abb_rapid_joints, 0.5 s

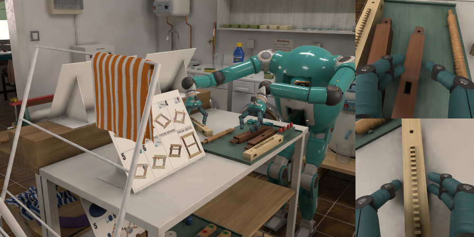R joints 72 54 -30 58 92 -74 35, 677 -279 24, 28 53 -80, 88 -47 0, 46, tips 0 -32 145, 12 31 146, -12 31 146. L joints 91 29 -63 88 -152 84 -13, 657 -1 61, 72 3 -70, 4 -100 0, 34, tips 0 26 145, 12 -25 146, -12 -25 147. Torso joints 419. Base. Camera 2057 804 577, -72 -64 -29, -66 75 0
T_ROB_R: MoveAbsJ [72.1,53.5,-29.8,57.7,91.7,-73.6,35.0], vmax, fine, tool0;
T_ROB_R: g_MoveTo 45.7;
T_ROB_R: Set_thumb [0.0,-32.1,145.2];
T_ROB_R: Set_index [11.5,30.5,146.3];
T_ROB_R: Set_middle [-11.5,30.9,146.5];
T_ROB_L: MoveAbsJ [90.9,29.3,-63.4,87.8,-152.0,83.7,-13.1], vmax, fine, tool0;
T_ROB_L: g_MoveTo 34.0;
T_ROB_L: Set_thumb [0.0,26.2,144.9];
T_ROB_L: Set_index [11.5,-25.3,146.4];
T_ROB_L: Set_middle [-11.5,-24.5,146.7];
Set_torso [419.1];
Set_base [0.0,0.0,0.0];

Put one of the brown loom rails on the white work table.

T_ROB_R: MoveAbsJ [72.1,53.5,-29.8,57.8,91.7,-73.6,35.0], vmax, fine, tool0;
T_ROB_R: g_MoveTo 28.3;
T_ROB_R: Set_thumb [0.0,-23.5,143.3];
T_ROB_R: Set_index [11.5,24.0,145.3];
T_ROB_R: Set_middle [-11.5,24.4,145.5];
T_ROB_L: MoveAbsJ [89.8,31.9,-63.5,90.5,-151.0,80.1,-16.2], vmax, fine, tool0;
T_ROB_L: g_MoveTo 42.2;
T_ROB_L: Set_thumb [0.0,30.2,145.9];
T_ROB_L: Set_index [11.5,-29.3,146.4];
T_ROB_L: Set_middle [-11.5,-29.2,146.7];
Set_base [-0.1,0.1,0.0];
